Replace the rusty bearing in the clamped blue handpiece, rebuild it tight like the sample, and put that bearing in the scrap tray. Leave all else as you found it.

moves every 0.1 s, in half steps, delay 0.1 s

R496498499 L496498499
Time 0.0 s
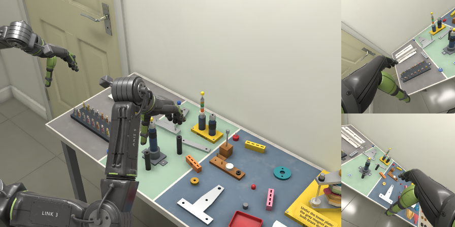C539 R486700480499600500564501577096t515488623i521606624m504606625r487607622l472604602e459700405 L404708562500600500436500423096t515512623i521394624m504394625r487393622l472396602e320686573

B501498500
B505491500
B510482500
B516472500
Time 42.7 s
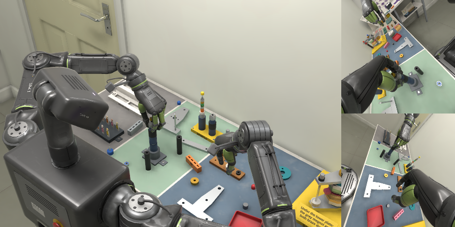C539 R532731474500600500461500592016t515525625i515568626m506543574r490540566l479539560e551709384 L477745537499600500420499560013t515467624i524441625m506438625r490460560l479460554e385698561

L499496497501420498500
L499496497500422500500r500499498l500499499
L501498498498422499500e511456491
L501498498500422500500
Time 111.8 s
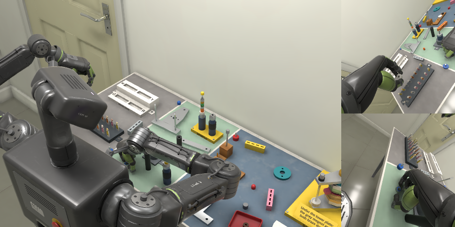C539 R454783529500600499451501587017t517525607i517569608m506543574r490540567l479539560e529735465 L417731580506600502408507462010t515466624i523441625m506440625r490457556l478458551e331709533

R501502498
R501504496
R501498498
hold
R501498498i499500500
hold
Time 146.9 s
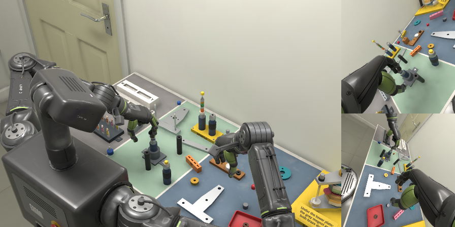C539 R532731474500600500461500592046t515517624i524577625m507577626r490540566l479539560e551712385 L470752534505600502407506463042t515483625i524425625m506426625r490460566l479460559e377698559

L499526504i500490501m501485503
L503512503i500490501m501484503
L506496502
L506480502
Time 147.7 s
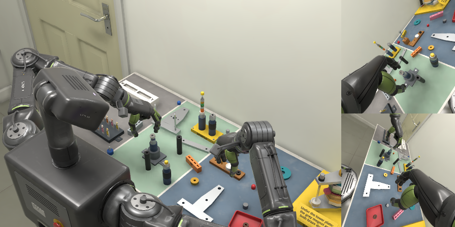C539 R533731474500600500461500592046t515517624i524577625m507577626r490540566l479539560e551711385 L471747534500600500407500462053t515483625i524418626m507413627r490460566l479460559e379694559

Lm499508498
hold
hold
hold
L496502501e496494499
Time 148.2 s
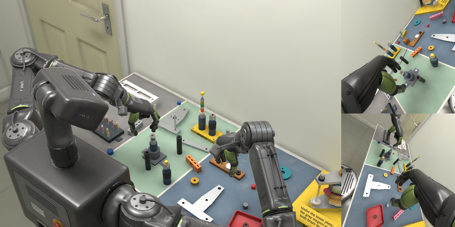C539 R533731474500600500461500592046t515517624i524577625m507577626r490540566l479539560e551711385 L471746534500600500408500462045t515484625i524423625m506423625r490460566l479460559e379694559

L496506501
L496516501
L497524501
L498522499
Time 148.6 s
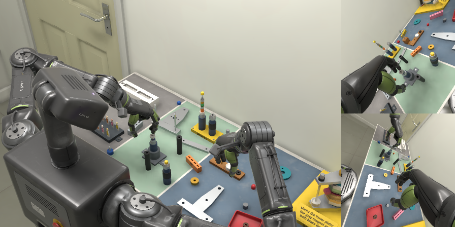C539 R533731474500600500461500592046t515517624i524577625m507577626r490540566l479539560e551711385 L471749534500600500408500462045t515483625i524423625m506423625r490460566l479460559e378694559

L498514499
L498506499
hold
hold
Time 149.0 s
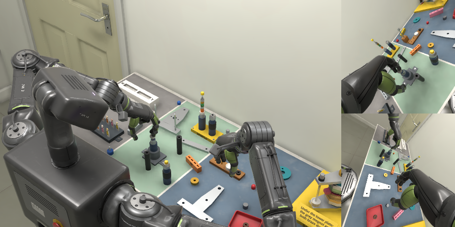C539 R533731474500600500461500592046t515517624i524577625m507577626r490540566l479539560e551711385 L471751534500600500407500462045t515483625i524423625m506423625r490460566l479460559e378696559

L497500497
L496504499
L496510499500498500500
L499514497500484500500
L499520496499470502500m501499501
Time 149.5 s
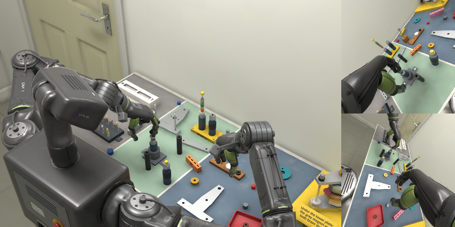C539 R533731474500600500461500592046t515517624i524577625m507577626r490540566l479539560e551711385 L471752534501600500408501460044t515483625i524424625m506424625r490460566l479460559e378696559

L501524496499464504500
L501530496498466506500i499498501
L494534500496492505500m500497502
L486536504496520507500i500494502
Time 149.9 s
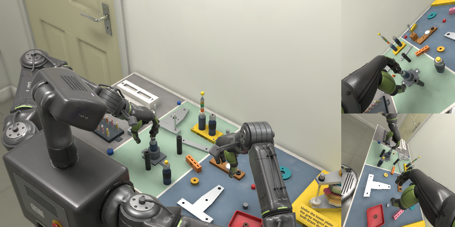C539 R533731474500600500461500592046t515517624i524577625m507577626r490540566l479539560e551711385 L472752533503600502419503441041t515483625i523427624m506426624r490460566l479460559e386696560

L483536507496534507500m500494503
L482538509495538509500i500493502
L484536512495538509500m500494503
L486532510495536509500i501496501
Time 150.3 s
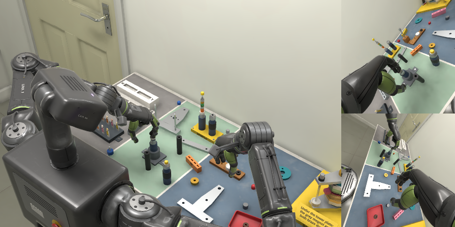C539 R533731474500600500461500592046t515517624i524577625m507577626r490540566l479539560e551711385 L470754534504600502407504463045t515483625i523423625m506424625r490460566l479460559e378698560

L488532513497536510500
L488532511498532508500m500496502
L490534505498506508500m500495502
L494536498495478509500i501500501
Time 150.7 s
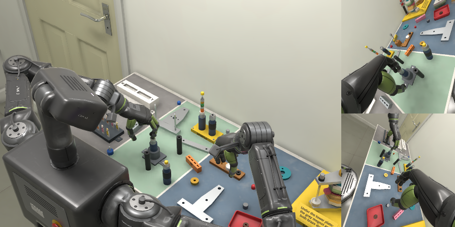C539 R533731474500600500461500592046t515517624i524577625m507577626r490540566l479539560e551711385 L469754536505600501401505486046t515483625i524421626m507423625r490460566l479460559e371700558

L497538495494464511500
L500538494496464511500i500501501
L499538497496476511500
hold
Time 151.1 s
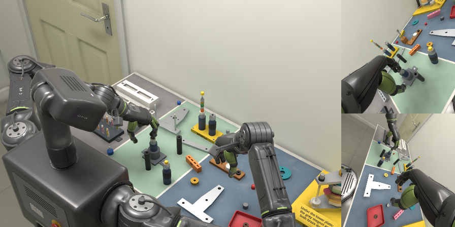C539 R532731474500600500461500592046t515517624i524577625m507577626r490540566l479539560e551711385 L470755534506600502407506464045t515483625i524424626m506423625r490460566l479460559e375701559

hold
Li499497500
hold
L493532502
L496522501i499497501
L497508501
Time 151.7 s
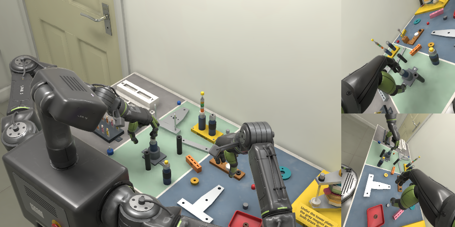C539 R533731474500600500461500592046t515517624i524577625m507577626r490540566l479539560e551711385 L470755534505600502407506463045t515483625i524424625m506423625r490460566l479460559e376701560

L500494500
L500478500m501497502
L500466500
L499468497i500501500m500502499
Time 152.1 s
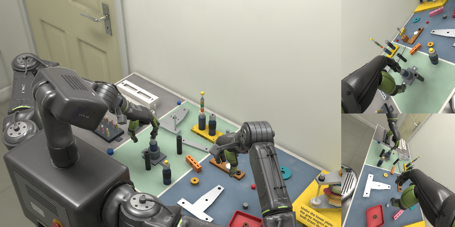C539 R533731474500600500461500592046t515517624i524577625m507577626r490540566l479539560e551711385 L471753534501600500407501462048t515483625i523421626m506419627r490460566l479460559e378699560

L499478497i500502499m500504498
L498488499
hold
hold
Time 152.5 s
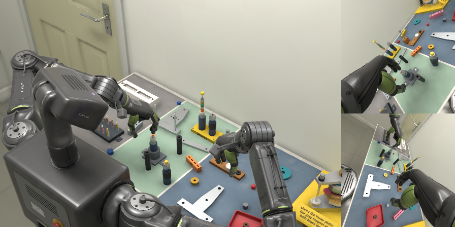C539 R533731474500600500461500592046t515517624i524577625m507577626r490540566l479539560e551711385 L471748534500600500407500462045t515483625i523423625m507423626r490460566l479460559e378696559

hold
hold
L500498508t500489500i501511500m500511500
L502498520t500495499i500501500m500502499
L504500539t500496500i500503500m500504500e490496497
